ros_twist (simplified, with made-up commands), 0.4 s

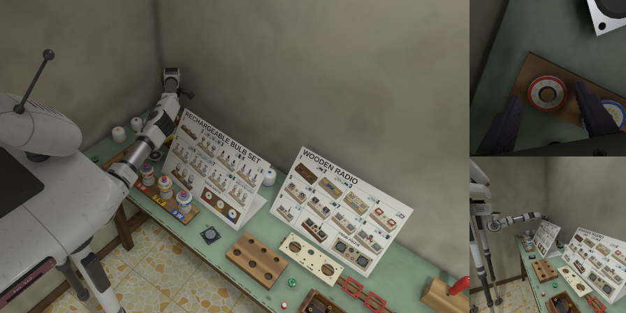R 871 297 40, 0 -1 -100, -76 -65 1, 56. Base. Camera -18 -660 1199, 56 37 -74, 62 -78 7

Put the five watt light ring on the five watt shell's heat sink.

twist: {linear: {x: 0.000, y: 0.003, z: -0.021}, angular: {x: 0.00, y: 0.00, z: 0.00}}
gripper: {position: 0.016}
cmd_vel: {linear: {x: 0.000, y: 0.000}, angular: {z: 0.000}}
